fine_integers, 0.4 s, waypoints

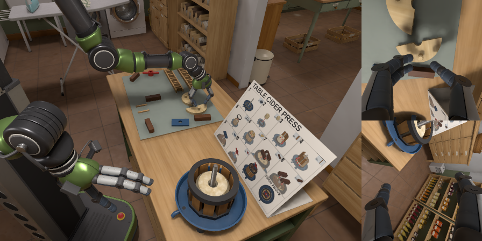R 458 -169 295, 76 10 -64, 63 9 77, 126, tips 0 -75 146, 12 74 147, -12 74 147. L 512 505 73, 0 -1 -100, 93 36 0, 34, tips 0 26 145, 12 -25 146, -12 -25 146. Base. Camera 639 -407 773, -18 72 -67, 97 24 1
45819,-16931,29490,15971,18285,8582,12610,0,-7491,14556,1151,7370,14671,-1151,7370,14671,51242,50485,7301,17780,25888,-93,3414,0,2612,14512,1151,-2528,14648,-1151,-2496,14603,0,0,0

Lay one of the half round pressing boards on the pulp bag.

45813,-16934,29490,15981,18288,8587,12610,0,-7483,14560,1151,7360,14675,-1151,7360,14675,51312,50581,6562,17793,25892,-42,2916,0,2212,14513,1151,-2028,14648,-1152,-2096,14603,-6,5,0
